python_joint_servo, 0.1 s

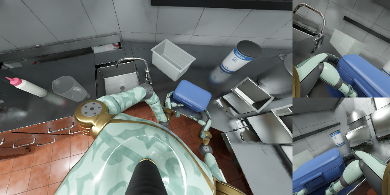R joints 162 137 -25 106 -79 16 12, 388 -166 889, 56 77 -31, 81 -59 0, 81, tips 13 -11 103, 17 93 103, 4 90 105. L joints 64 -9 44 86 5 103 40, 409 -21 888, 81 -50 -31, -51 -86 6, 81, tips 13 11 103, 18 -91 103, 3 -90 105. Torso joints 757. Camera 105 27 1473, 33 20 -92, 52 -86 0
right.servo_j([2.828, 2.385, -0.437, 1.854, -1.385, 0.279, 0.209])
right.gripper.move(0.081)
right.move_thumb(0.013, -0.011, 0.103)
right.move_index(0.017, 0.093, 0.103)
right.move_middle(0.004, 0.090, 0.105)
left.servo_j([1.117, -0.155, 0.761, 1.499, 0.085, 1.806, 0.704])
left.gripper.move(0.081)
left.move_thumb(0.013, 0.011, 0.103)
left.move_index(0.018, -0.091, 0.103)
left.move_middle(0.003, -0.090, 0.105)
torso.move(0.757)

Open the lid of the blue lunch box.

right.servo_j([2.829, 2.383, -0.434, 1.853, -1.409, 0.265, 0.232])
right.gripper.move(0.075)
right.move_thumb(0.013, -0.010, 0.103)
right.move_index(0.019, 0.085, 0.106)
right.move_middle(0.003, 0.089, 0.106)
left.servo_j([1.123, -0.147, 0.756, 1.513, 0.077, 1.804, 0.707])
left.gripper.move(0.072)
left.move_thumb(0.013, 0.010, 0.103)
left.move_index(0.018, -0.074, 0.107)
left.move_middle(0.003, -0.089, 0.105)
